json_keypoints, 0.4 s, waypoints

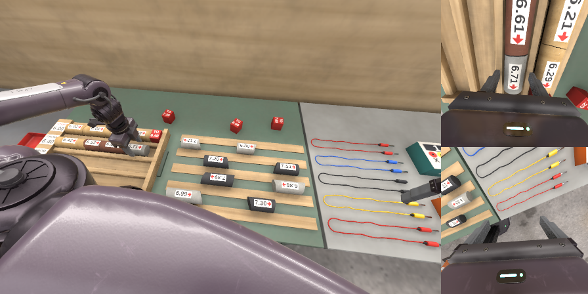R 408 -368 257, 0 0 -100, -1 -100 0, 110. L 309 521 57, -1 0 -100, 95 32 -1, 63. Base. Head 26 57. Camera 117 32 651, 49 24 -84, 43 -90 0
{"right": {"points": [408.3, -367.9, 377.0, 408.8, -303.0, 257.0, 407.8, -433.0, 257.1]}, "left": {"points": [310.1, 520.5, 177.2, 348.7, 533.9, 57.0, 270.2, 507.1, 57.4]}, "base": [0.0, 0.0, 0.000], "head": [0.450, 0.994]}

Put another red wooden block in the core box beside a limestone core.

{"right": {"points": [408.1, -369.5, 376.4, 408.2, -303.3, 257.0, 408.2, -433.3, 255.7]}, "left": {"points": [327.7, 507.0, 217.2, 366.4, 520.2, 97.0, 287.9, 493.5, 97.4]}, "base": [0.0, -0.1, -0.001]}
